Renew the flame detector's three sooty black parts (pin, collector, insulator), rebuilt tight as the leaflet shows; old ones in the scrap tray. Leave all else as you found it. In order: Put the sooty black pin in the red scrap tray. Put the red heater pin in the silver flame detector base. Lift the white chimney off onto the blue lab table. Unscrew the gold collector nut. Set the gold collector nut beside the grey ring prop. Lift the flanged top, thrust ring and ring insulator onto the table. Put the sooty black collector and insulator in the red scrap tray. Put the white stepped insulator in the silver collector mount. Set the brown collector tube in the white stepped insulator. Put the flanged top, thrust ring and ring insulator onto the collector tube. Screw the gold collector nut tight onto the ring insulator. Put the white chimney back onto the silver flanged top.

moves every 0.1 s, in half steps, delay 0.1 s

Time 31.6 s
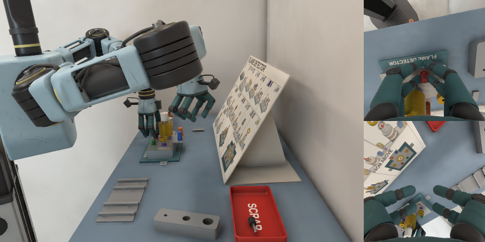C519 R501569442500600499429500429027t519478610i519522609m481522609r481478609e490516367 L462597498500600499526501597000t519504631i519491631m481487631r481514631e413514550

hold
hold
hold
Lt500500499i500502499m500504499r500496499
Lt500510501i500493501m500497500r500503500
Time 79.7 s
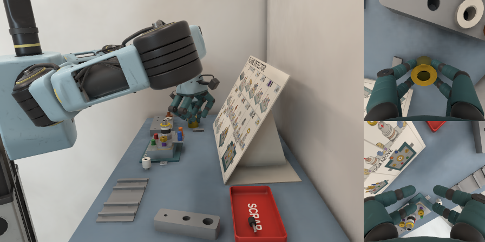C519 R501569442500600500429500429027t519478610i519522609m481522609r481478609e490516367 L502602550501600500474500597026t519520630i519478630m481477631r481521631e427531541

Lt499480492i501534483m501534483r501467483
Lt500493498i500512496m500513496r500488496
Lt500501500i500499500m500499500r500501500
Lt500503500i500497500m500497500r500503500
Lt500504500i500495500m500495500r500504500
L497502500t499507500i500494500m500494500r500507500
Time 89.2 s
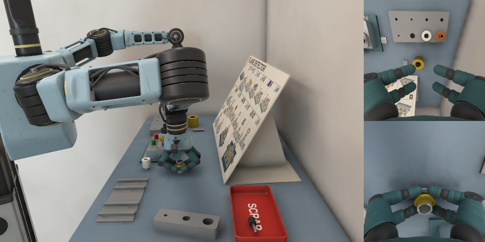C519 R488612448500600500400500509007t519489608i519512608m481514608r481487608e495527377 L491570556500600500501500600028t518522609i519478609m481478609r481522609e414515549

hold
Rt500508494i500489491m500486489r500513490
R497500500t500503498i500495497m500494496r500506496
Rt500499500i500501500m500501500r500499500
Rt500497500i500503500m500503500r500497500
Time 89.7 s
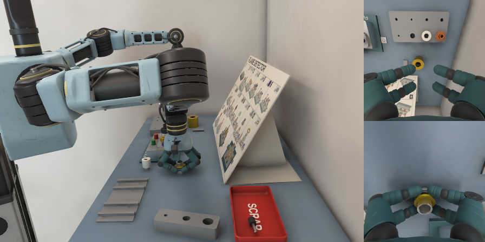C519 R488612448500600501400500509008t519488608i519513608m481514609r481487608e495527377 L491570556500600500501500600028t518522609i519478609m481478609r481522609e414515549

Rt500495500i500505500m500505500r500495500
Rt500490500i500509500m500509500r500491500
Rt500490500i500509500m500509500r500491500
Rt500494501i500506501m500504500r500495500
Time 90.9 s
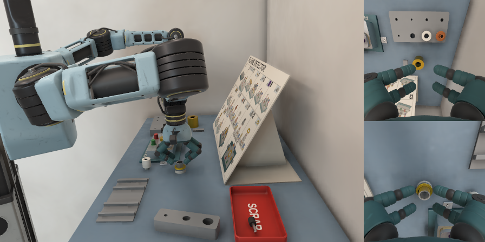C519 R488602450500600501401500511028t519478609i519522609m481522609r481478608e494522377 L491570556500600501501499600028t518522609i519478609m481478609r481522609e414514549

R476426578500532500500
R470426597500540500500
R465428607500544500500
R464434613500546500500e483468612
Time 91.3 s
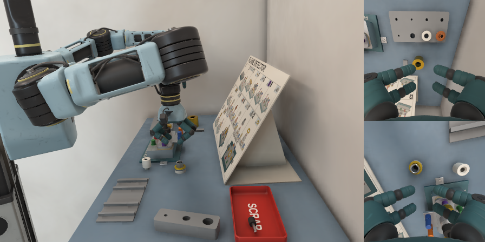C519 R484590464500600500405500531028t519478609i519522609m481522609r481478608e494517390 L491570556500600501501499600028t518522609i519478609m481478609r481522609e414514549

R462440614500546500500
R466452609503540500500
R468468598503534500500
R475488573503524500500
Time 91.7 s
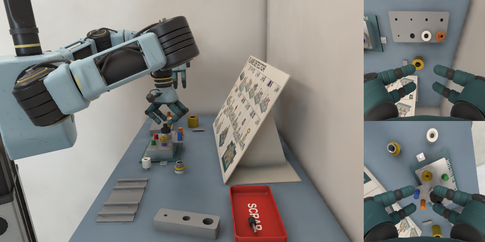C519 R478582482500600500415500552028t519478609i519522609m481522609r481478608e490513408 L491570556500600500501500600028t518522609i519478609m481478609r481522609e414515549

R484504547
R492510523
R496508508502502499500
hold
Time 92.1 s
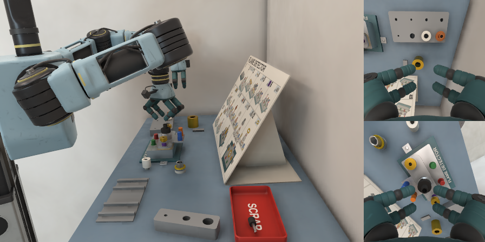C519 R476583489500600500418500557028t519478609i519522609m481522609r481478608e488514414 L491570556500600500501500600028t518522609i519478609m481478609r481522609e414514549

hold
hold
R500512497
R502528496
R501546494
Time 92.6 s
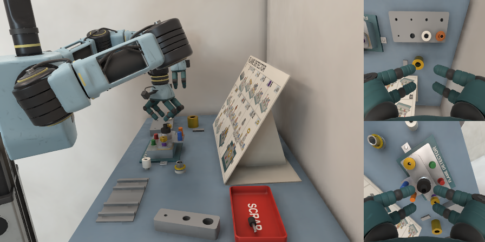C519 R476584489501600500418500558028t519478609i519522609m481522609r481478608e488515414 L491570556500600500501500600028t518522609i519478609m481478609r481522609e414515549

R499556496
R498550497
R499538498
R498522497
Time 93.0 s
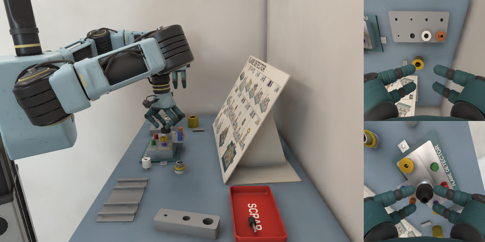C519 R477592489500600500418500558028t519478609i519522609m481522609r481478608e488519415 L491570556500600500501500600028t518522609i519478609m481478609r481522609e414515549

hold
hold
hold
hold
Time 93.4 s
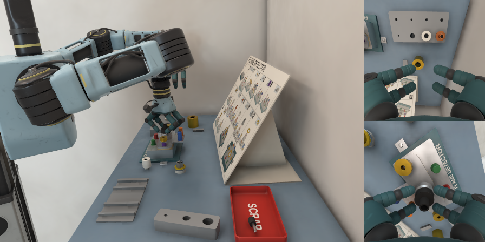C519 R477594488501600500418500558028t519478609i519522609m481522609r481478608e489519415 L491570556500600500501500600028t518522609i519478609m481478609r481522609e414515549

Rt500505500i500495500m500495500r500504500
hold
Rt500505500i500495500m500495500r500504501
Rt500505500i500495500m500495500r500504501
Rt500505500i500495500m500495500r500505500
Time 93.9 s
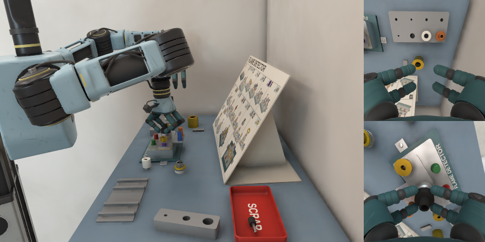C519 R477594488501600500418500558016t519484609i519516609m481517609r481482609e489519415 L491570556500600500501500600028t518522609i519478609m481478609r481522609e414515549

Rt500505500i500495500m500495500r500505500
Rt500499500i500500501m500501500r500505500
Rt500502498i500497498m500496497r500503498
Rt500507495i500490493m500489492r500509493
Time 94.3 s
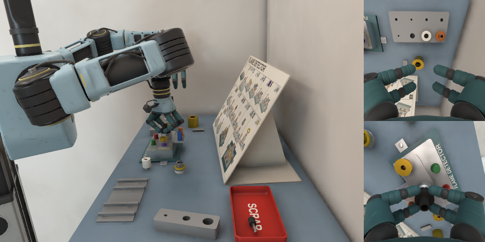C519 R477594488501600500418500558012t519486609i519514609m481515609r481486610e489519415 L491570556500600500501500600028t518522609i519478609m481478609r481522609e414515549

Rt500511492i500485487m500484487r500514488
R499496498t500510492i500485487m500485488r500514488
R500490497i500486489
R500478497t500509493
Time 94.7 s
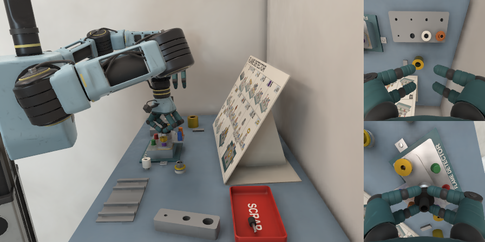C519 R477594489501600500418500558008t519488608i519512608m481513608r481487608e489519415 L491570556500600500501500600028t518522609i519478609m481478609r481522609e414515549

R501466494
R504462485
R512468468
R525478441501504502500
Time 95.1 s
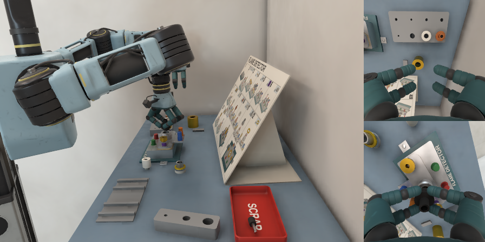C519 R477589487501600500418500558008t519488608i519512608m481513608r481487608e489517413 L491570557500600500501500600028t518522609i519478609m481478609r481522609e414515549

R539486417501508502500
R551494394498514501500
R557498380498518501500
R562502372498522501500
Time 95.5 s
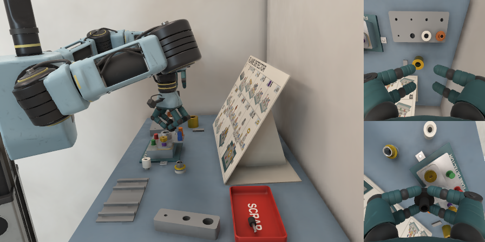C519 R485587472500600501422500563008t519488608i519512608m481513608r481487608e493515397 L491570556500600500501500600028t518522609i519478609m481478609r481522609e414515549

R562506369498522501500
R564510368497524500500e495504374
R562510369497522500500e486508378
R565512369499522498500e478514381
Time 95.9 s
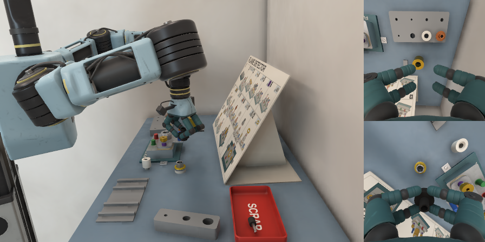C519 R495588451500600501431499572008t519488608i519512608m481513608r481487608e493516376 L491570556500600500501500600028t518522609i519478609m481478609r481522609e414514549

R566512371498522501500e472518386
R566514371498524501500
R567516373497524500500
R568518374497524500500
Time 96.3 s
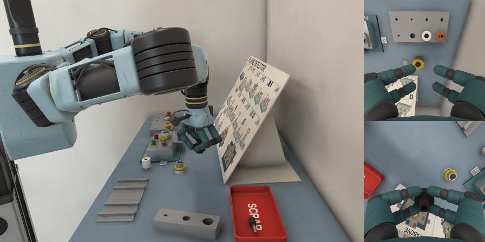C519 R506591431499600501440499580008t519488608i519512608m481513608r481487608e487519357 L491570556500600500501500600028t518522609i519478609m481478609r481522609e414515549

R568520374497522500500
R571520375497522500500
R574524378499522498500
R575526384499522498500
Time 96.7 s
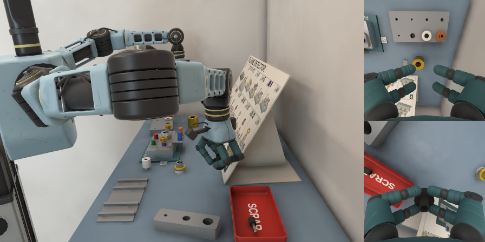C519 R517594411499600501450499587008t519488608i519512608m481513608r481487608e480525345 L491570556500600500501500600028t518522609i519478609m481478609r481522609e414515549

R576530396499518498500
R568528419497514500500e497508495
R555526449e509502509
R536518475e512498514
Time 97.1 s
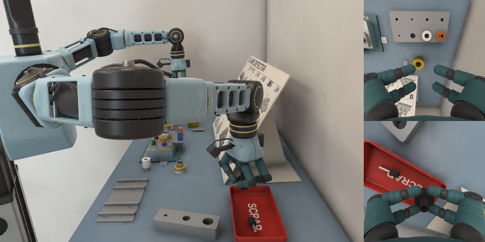C519 R529599396499600501458499591008t519488608i519512608m481513608r481487608e478528341 L491570556500600501501499600028t518522609i519478609m481478609r481522609e414515549

Re511498512
hold
R500498500
hold
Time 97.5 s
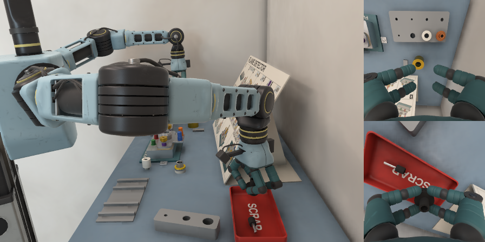C519 R531600395500600500459499591008t519488608i519512608m481513608r481487608e478527342 L491570556500600501501499600028t518522609i519478609m481478609r481522609e414514549

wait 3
R497498502
R495498503
hold
hold
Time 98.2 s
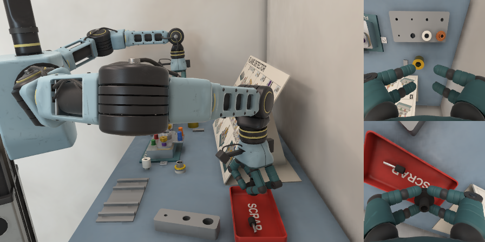C519 R531600396500600500459500591008t519488608i519512608m481513608r481487608e479527342 L491570556500600501501499600028t518522609i519478609m481478609r481522609e414514549

hold
R497506502
R497516502
R497532502
R497540502
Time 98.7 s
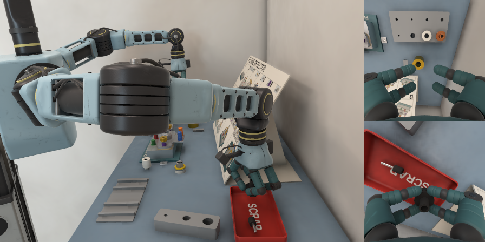C519 R531603396500600500459500591008t519488608i519512608m481513608r481487608e479528343 L491570556500600501501499600028t518522609i519478609m481478609r481522609e414514549

R497538502
R497530500
hold
R497506500
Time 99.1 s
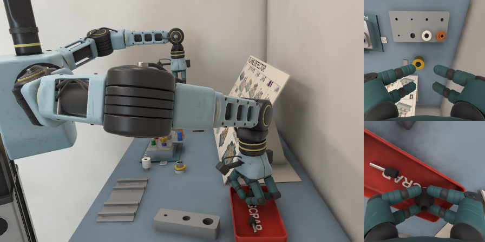C519 R531609396499600500459500591008t519488608i519512608m481513608r481487608e480529344 L491570556500600501501499600028t518522609i519478609m481478609r481522609e414514549

R498500501500500497500
hold
hold
hold
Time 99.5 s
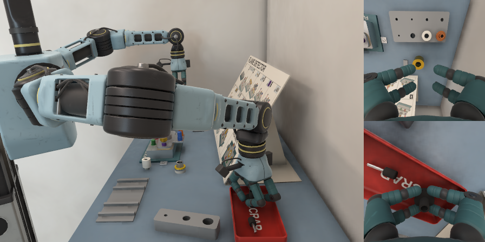C519 R531609396501600500459500591008t519488608i519512608m481513608r481487608e480529344 L491570556500600501501499600028t518522609i519478609m481478609r481522609e414514549

Rt500505497i500492494m500492495r500507495
Rt500500501i500499500m500499500r500499500
Rt500498500i500502500m500502500r500498500
R497498500t500496500i500505500m500504500r500496500
Rt500492499i500509500m500508500r500492500
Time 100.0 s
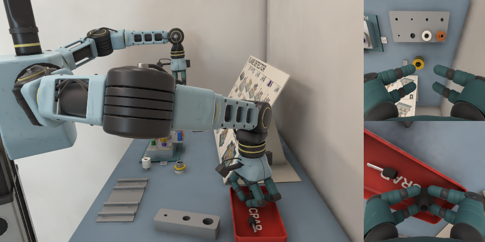C519 R531609396501600500459500591013t519485609i519514608m481515609r481484608e480529344 L491570556500600501501499600028t518522609i519478609m481478609r481522609e414514549

Rt500491500i500509500m500509500r500492500
Rm500506500r500495500
Rt500498500i500502500m500502500
R497492500 L494504502
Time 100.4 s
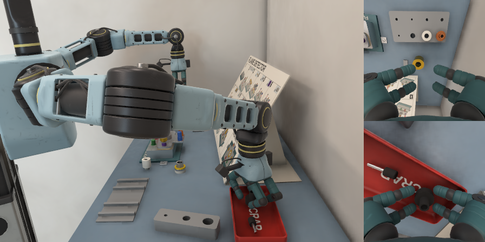C519 R531609396501600500459500591029t519477609i519522609m481523609r481477608e480529344 L491570556500600501501499600028t518522609i519478609m481478609r481522609e414514549

R497480500t500501501r500501501 L488512501
R497464500 L477532502
R497448500 L463554504
R491446501 L449580507498502501500
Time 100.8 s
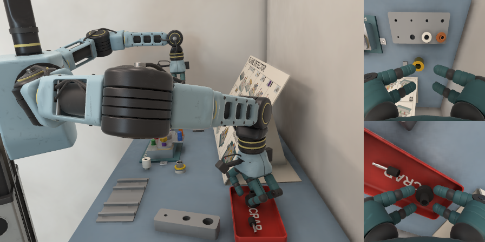C519 R531604396501600501459500591028t519478609i519522609m481522609r481478609e479528343 L489574556500600501501499600028t518522609i519478609m481478609r481522609e411516551

R484454501 L438598509
R466466511498494501500 L435604509
R446472528498486501500 L439602506
R426478551498476501500 L451586503
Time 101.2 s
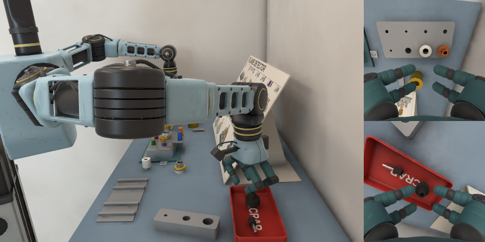C519 R527598398501600500456500590028t519478609i519522609m481522609r481478609e477528341 L479590558500600500502500600028t518522609i519478609m481478609r481522609e403521557

R414484577500466500500e511482516 L465564502
R408490596500458500500 L480540502
R408494606501454502500 L490522502
R410498612501452502500
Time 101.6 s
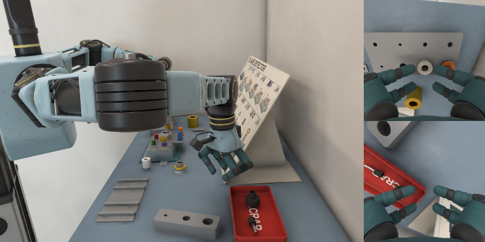C519 R513596412501600500438501579028t519478609i519522609m481522609r481478609e480525344 L475599558500600500502500600028t518522609i519478609m481478609r481522609e400525558

R411502613501452502500
R413506617501452502500
R414510618501452502500
R419512615501454502500e546482612
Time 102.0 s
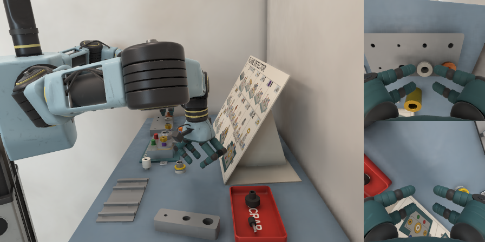C519 R500596430501600499420501560028t519478609i519522609m481522609r481478609e488522357 L475599558500600500502500600028t518522609i519478609m481478609r481522609e400525558

R427516605501460502500e538486610
R440518588501470502500
R456518562
R471514539503492500500 L498498497
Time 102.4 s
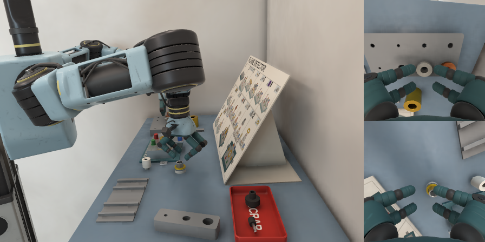C519 R490599446501600499410501544028t519478609i519522609m481522609r481478609e493520374 L475599558500600500502500600028t518522609i519478609m481478609r481522609e400524558

R487508519503496500500
hold
hold
hold
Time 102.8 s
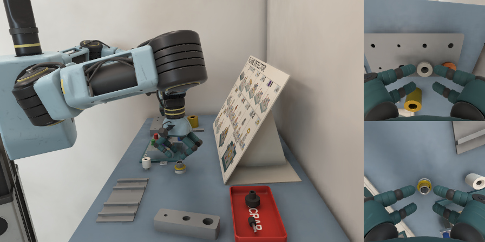C519 R488600448500600500409500542028t519478609i519522609m481522609r481478609e494520376 L475599558500600500502500600028t518522609i519478609m481478609r481522609e400524558

hold
hold
R498500497 L499498498
R499500496
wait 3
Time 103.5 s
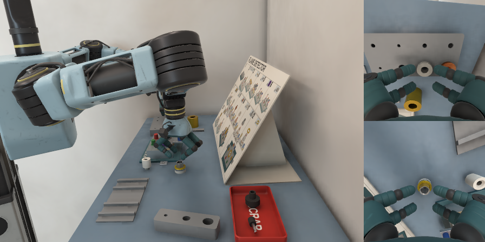C519 R488600448500600500409500542028t519478609i519522609m481522609r481478609e494520376 L475599558500600500502500600028t518522609i519478609m481478609r481522609e400524558

L499506498
L499512498500498500500
L499522498
L499526498
L499524498
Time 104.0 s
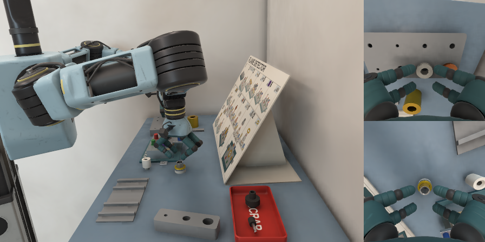C519 R488600448500600500409500542028t519478609i519522609m481522609r481478609e494520376 L475602558500600500502500600028t518522609i519478609m481478609r481522609e401526558

L499520498
hold
hold
hold
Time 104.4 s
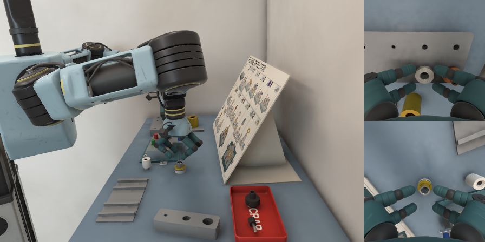C519 R488600448500600500409500542028t519478609i519522609m481522609r481478609e494520376 L475605558500600500502500600028t518522609i519478609m481478609r481522609e402527558

hold
Lt500496501i500505500m500505500r500495500
hold
Lt500495500i500505500m500505500r500495500
Lt500495500i500505500m500505500r500495500
Lt500495500i500505500m500505500r500495500
